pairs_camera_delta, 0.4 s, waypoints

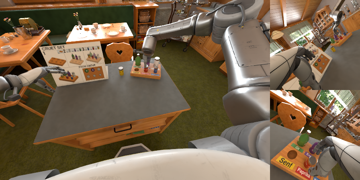R 88 -221 753, 1 59 80, 20 -79 58, 55, tips 13 16 135, 25 86 136, 6 86 136, -11 87 132. L -438 -47 518, 18 25 95, -38 91 -17, 104, tips 9 10 133, 25 -113 134, 6 -113 135, -11 -113 131. Base. Camera 1383, 0 -62 -79

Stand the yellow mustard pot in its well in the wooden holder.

R: position x=-159 y=+7 z=-4 rotation rx=-0.2 ry=-5.5 rz=-6.7 grip=+7 thumb thumb_x=+0 thumb_y=-4 thumb_z=-1 index index_x=+0 index_y=+3 index_z=+0 middle middle_x=+0 middle_y=+3 middle_z=+0 ring ring_x=+0 ring_y=+4 ring_z=+0 | L: position x=+0 y=+0 z=+0 thumb thumb_x=+0 thumb_y=+1 thumb_z=+0 index index_x=+0 index_y=-1 index_z=+0 ring ring_x=+0 ring_y=-1 ring_z=-1 | base forward=+0 left=+0 turn_left=+0.0
